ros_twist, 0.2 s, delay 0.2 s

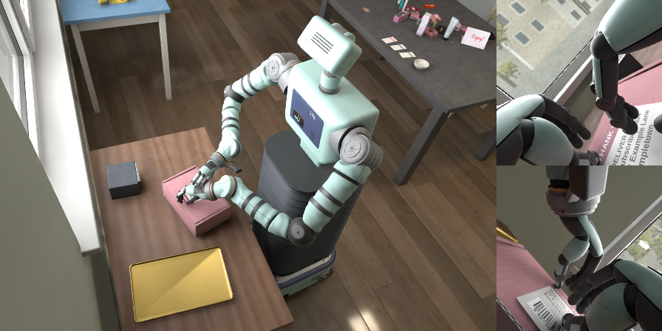R 456 -88 94, 58 21 -79, 74 27 62, 10, tips 12 30 103, 18 53 105, 3 53 105. L 520 -51 98, 35 -21 -91, -78 47 -41, 14, tips 13 -26 104, 18 -53 105, 3 -53 105. Base. Camera 800 774 1302, -36 -55 -75, -88 46 8

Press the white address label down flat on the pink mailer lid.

right_twist: {linear: {x: -0.036, y: -0.012, z: -0.001}, angular: {x: 0.00, y: 0.00, z: 0.00}}
right_gripper: {position: 0.025}
right_thumb: {thumb_x: 0.000, thumb_y: -0.010, thumb_z: 0.000}
right_index: {index_x: 0.000, index_y: 0.000, index_z: 0.000}
right_middle: {middle_x: 0.000, middle_y: 0.000, middle_z: 0.000}
left_twist: {linear: {x: 0.000, y: 0.000, z: 0.000}, angular: {x: 0.00, y: 0.00, z: 0.00}}
left_gripper: {position: 0.033}
left_thumb: {thumb_x: 0.000, thumb_y: 0.000, thumb_z: 0.000}
left_index: {index_x: 0.000, index_y: 0.000, index_z: 0.000}
left_middle: {middle_x: 0.000, middle_y: 0.000, middle_z: 0.000}
cmd_vel: {linear: {x: 0.000, y: 0.000}, angular: {z: 0.00}}
